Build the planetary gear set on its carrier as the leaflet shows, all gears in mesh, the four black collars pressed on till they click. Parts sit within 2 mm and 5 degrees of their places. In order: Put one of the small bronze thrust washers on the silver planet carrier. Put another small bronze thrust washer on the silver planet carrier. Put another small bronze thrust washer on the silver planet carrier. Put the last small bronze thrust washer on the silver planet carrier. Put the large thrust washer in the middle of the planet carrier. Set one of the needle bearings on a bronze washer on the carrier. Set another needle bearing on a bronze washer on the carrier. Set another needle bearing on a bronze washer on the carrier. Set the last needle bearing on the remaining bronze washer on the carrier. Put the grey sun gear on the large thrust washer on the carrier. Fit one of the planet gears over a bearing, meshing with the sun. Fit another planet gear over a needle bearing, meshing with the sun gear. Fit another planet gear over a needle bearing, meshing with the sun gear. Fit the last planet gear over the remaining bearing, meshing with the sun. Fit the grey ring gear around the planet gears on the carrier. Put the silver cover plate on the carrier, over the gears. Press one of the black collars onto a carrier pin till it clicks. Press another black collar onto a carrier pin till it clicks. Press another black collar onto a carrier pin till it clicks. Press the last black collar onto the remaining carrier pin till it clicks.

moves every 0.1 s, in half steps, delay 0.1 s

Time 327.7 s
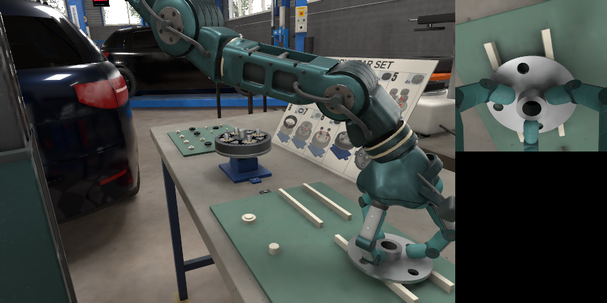C519 R550574346500600500408500539037t500472636i523513637m477513637e481493385

Ri495497500m505497500
Rt500503500i495497500m502499500
Rt500503500i500500499m500500499
Rt500502498i495497496m506497496
Rt500509494i485491489m516491489
Rt500515490i477487482m523487482
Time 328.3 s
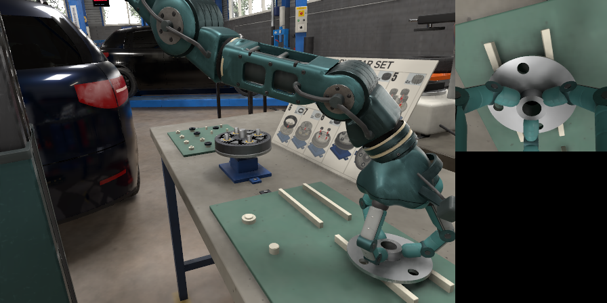C519 R550574346500600500408500539028t500477636i520511637m480511637e481493385

Rt500516489i475486479m525486479
R500496500
R499482502
R495464507500498500500
R489444524500488500500
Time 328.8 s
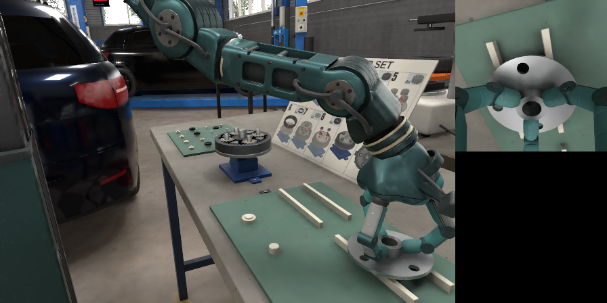C519 R550571346500600500408500539027t500478635i519511636m481511636e480493386

R480428542500478500500
R473432556500468500500
R467446565499464502500
R468458569501462503500
R467466571502462501500
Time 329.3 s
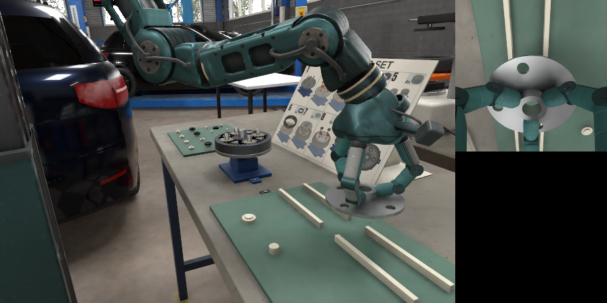C519 R543555359500600499401501515027t500478635i519511636m481511636e470504394

R466472573502464501500
R463476576501464503500
R465478577501462503500
R465480577502462501500
R464484578502462501500
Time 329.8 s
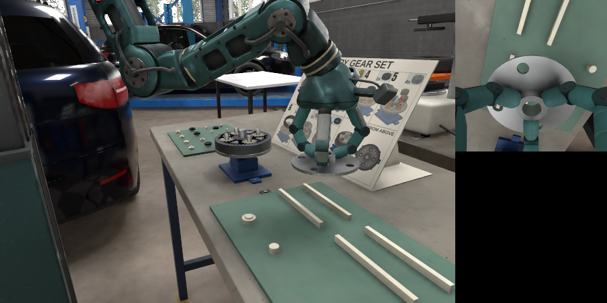C519 R534548378500600499402500481027t500478635i519511636m481511636e460510402

R464486578502462501500
R464488578502462501500
R464490578502462501500
R464492578501462503500
R464494578499464502500
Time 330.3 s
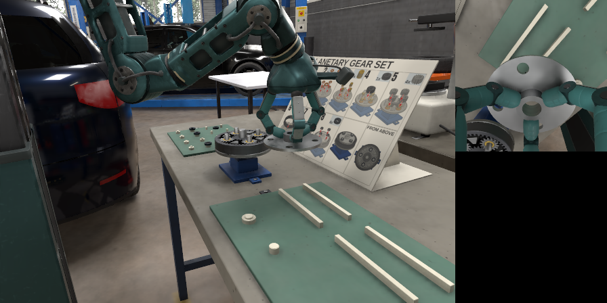C519 R524545399501600500414500449027t500478635i519511636m481511636e452514409

R462496578500464500500
R462496578502462501500
R464498578502462501500
R464500578502464501500
R463502576502464501500
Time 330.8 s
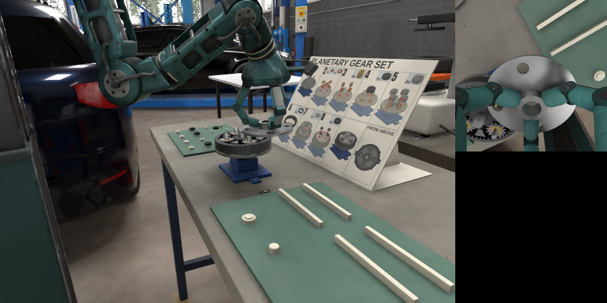C519 R514544420501600499436500423027t500478635i519511636m481511636e444515415

R462504578502464501500
R463508580502470501500
R465512577500476500500
R473514556502486501500
R483514534502494501500
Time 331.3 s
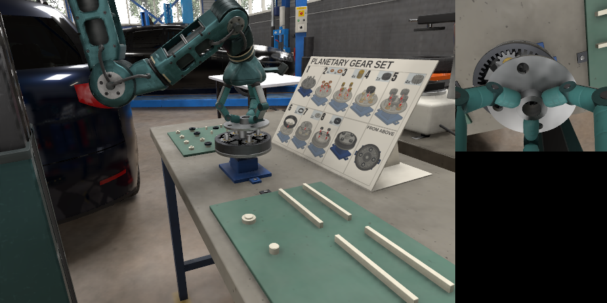C519 R504546440501600499460500408027t500478635i519511636m481511636e438516418

R493510514t500515490i475487479m525487479
Ri475487479m525487479
Ri475487479m525487479
Ri475487479m525487479
Ri475487479m525487479
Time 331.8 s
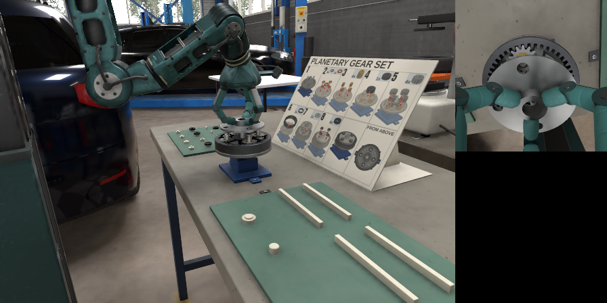C519 R503548443500600500461500408027t500478635i519511636m481511636e436516418

R502502501499500502500i474487479m526487479
R503506503499498504500i474487479m526487479
R501510503i474487479m526487479
R500514500499500502500i474487479m526487479
R498518499i474487479m526487478
R500518500i474487478m526487478
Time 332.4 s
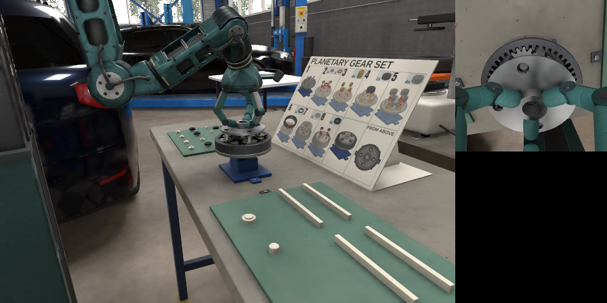C519 R503550443498600499461499408027t500478635i519511637m481511637e436516418

R500516500i474487478m526487478
R500512500i474487478m526487478
Ri474487478m526487478
Ri474487478m526487478
Ri474487478m526487478
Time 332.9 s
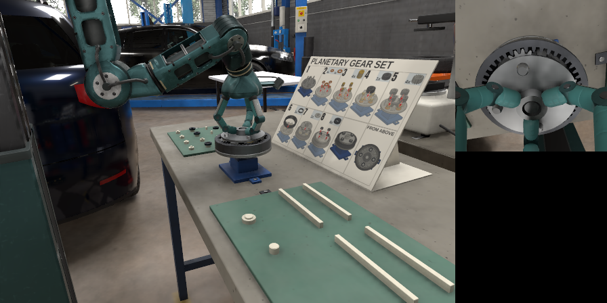C519 R503554443498600499461499408027t500478635i519511637m481511637e435517418

Ri474487478m526487478
R500500500t500512493i479490485m521490485
Rt500504498i492496496m508496496
Rt500499500i500500501m500500501
Rt500498500i501501500m499501500
Rt500498500i502501500m498501500
Rt500498499i502501499m498501499
Rt500495500i505503499m495503499
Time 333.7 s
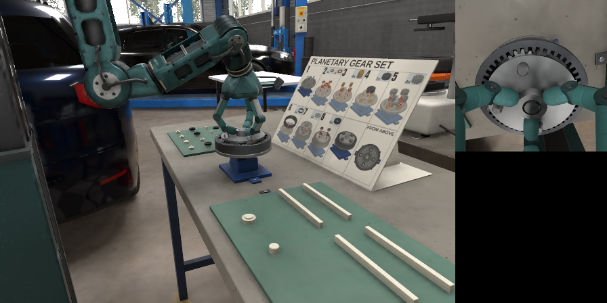C519 R503554443498600499461499408032t500476636i521512638m479512638e435517418

Ri504502499m496502499
Rt500497501
hold
hold
R500494500501500498500
R500488500501500496500
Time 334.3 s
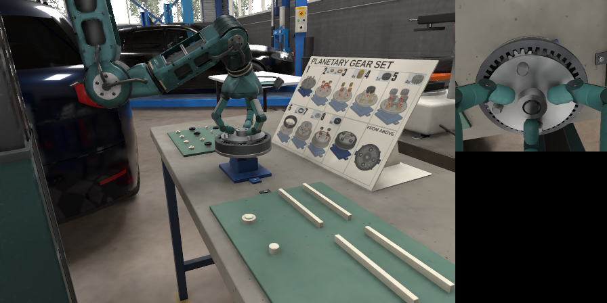C519 R503554443498600499461499408041t500471636i525514637m475514637e435517418

R500486500
R500488500
R500492500
hold
hold
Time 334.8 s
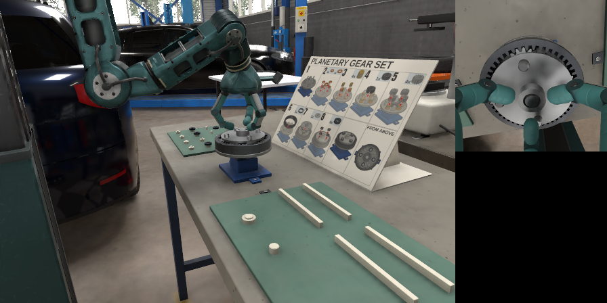C519 R503551443500600500461500408041t500471636i525514637m475514637e435517418

hold
R493488512500498500500t500502500i499499500m501499500
R485478529500496500500t500504499i496498498m504498498
R472478558500490500500t500503500i498499500m502499500
R458484583500482500500i498499499m502499499
R450494594500476500500t500503499i496498498m504498498
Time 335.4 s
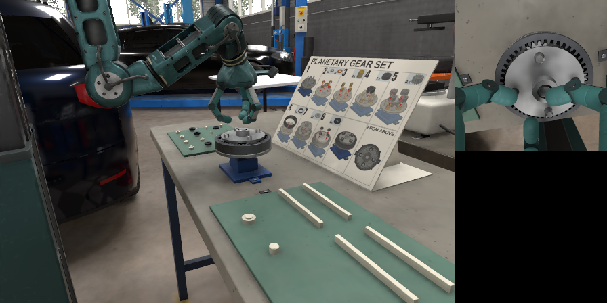C519 R500548450500600500465500406035t500474636i523513636m478513636e435517418

R448502600502476501500t500499500i499500500m501500500
R450512599502476501500t500502499i496498499m504498499
R451520597502476501500t500499501i501501502m498501502
R451532595502476501500
R454542589502476501500
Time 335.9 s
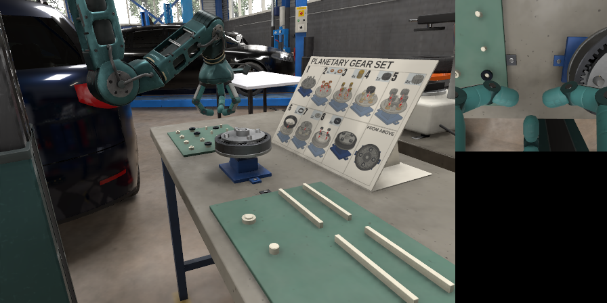C519 R486549475500600499486499401030t500476636i520511635m480511635e435516421

R461558575502478501500
R469568559502480501500
R483560534502486501500
R493542514
R499522502
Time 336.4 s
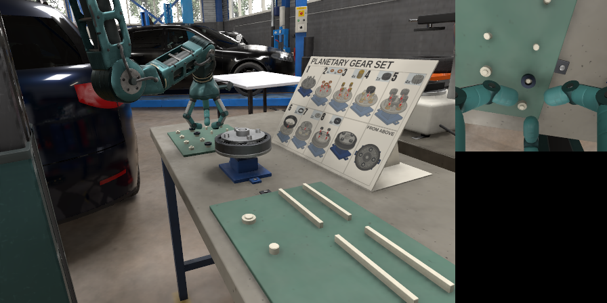C519 R477563493500600499504499400034t500475636i522512637m478513637e437516425

R501508498
hold
hold
R502512501
R502524501
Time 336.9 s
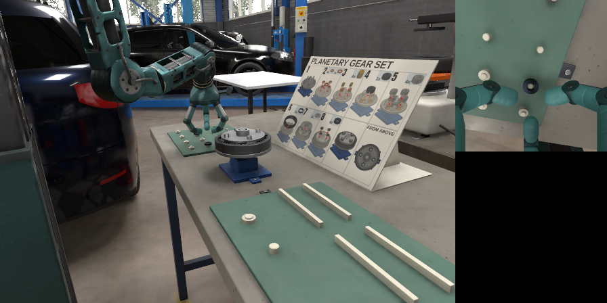C519 R477566493500600500505500400034t500475636i522512637m478513637e437516425

R500534500
R500538500
R500534500
R500526500
R500514500
